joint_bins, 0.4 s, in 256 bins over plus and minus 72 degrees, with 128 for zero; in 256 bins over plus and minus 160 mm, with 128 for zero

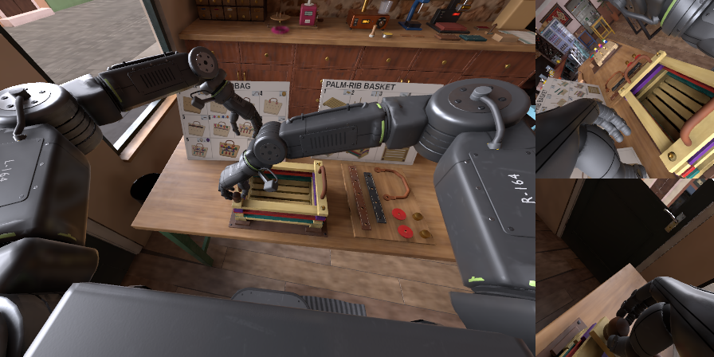R joints 99 13 -108 105 105 -36 -16, 377 121 146, 0 0 -100, -17 99 0, 21, tips 13 22 104, 18 56 105, 4 56 105, -11 51 102, -23 52 92. L joints 97 38 -98 77 128 -67 -60, 563 119 212, 0 0 -100, 3 100 0, 38, tips 13 -14 105, 18 -64 105, 3 -64 105, -11 -66 102, -23 -66 92. Torso joints 711. Base. Camera 128 9 573, 59 6 -80, 10 -99 0

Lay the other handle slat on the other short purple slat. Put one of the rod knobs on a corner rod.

128 128 129 128 129 127 128 62 127 119 130 128 134 129 128 133 129 128 129 128 128 128 128 128 128 128 128 128 128 128 121 128 128 128 128 128 128 128 128 128 128 128 128 128 128 128 128 128 128 128
